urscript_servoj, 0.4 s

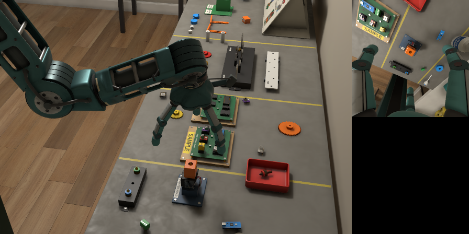R joints -15 18 93 40 -99 113, 460 175 196, 0 0 -100, 5 -100 0, 148, tips 0 -85 152, 73 42 153, -73 42 153. Torso joints 844. Base. Camera 616 -597 839, -19 77 -61, 97 24 0
servoj([-0.2645, 0.3204, 1.6171, 0.6917, -1.7199, 1.9663])
rq_move(0)
set_thumb([0.000, -0.085, 0.152])
set_index([0.073, 0.042, 0.153])
set_middle([-0.073, 0.042, 0.153])
set_torso([0.844])
set_base([0.000, 0.000, 0.0000])

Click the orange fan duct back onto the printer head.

halt
